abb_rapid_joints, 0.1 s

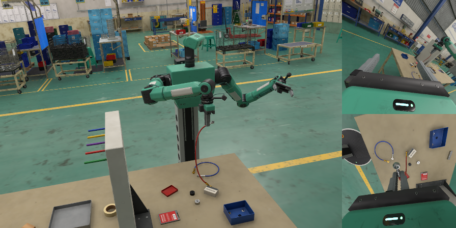R joints 98 18 -81 68 -89 104 -39, 700 -84 1158, 2 -2 -100, 100 1 2, 9. L joints -28 34 72 117 -64 68 -24, 354 592 1140, 91 -40 -7, -35 -86 38, 110. Torso joints 663. Base. Camera 2016 -514 1813, -91 16 -39, 20 98 -7
T_ROB_R: MoveAbsJ [97.9,17.5,-80.6,68.4,-89.3,103.7,-39.3], vmax, fine, tool0;
T_ROB_R: g_MoveTo 8.8;
T_ROB_L: MoveAbsJ [-28.4,34.2,71.9,116.8,-63.7,68.1,-24.1], vmax, fine, tool0;
T_ROB_L: g_MoveTo 110.0;
Set_torso [663.0];
Set_base [0.0,0.0,0.0];

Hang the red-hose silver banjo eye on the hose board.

T_ROB_R: MoveAbsJ [99.9,25.0,-79.2,75.7,-83.9,102.1,-30.2], vmax, fine, tool0;
T_ROB_R: g_MoveTo 0.0;
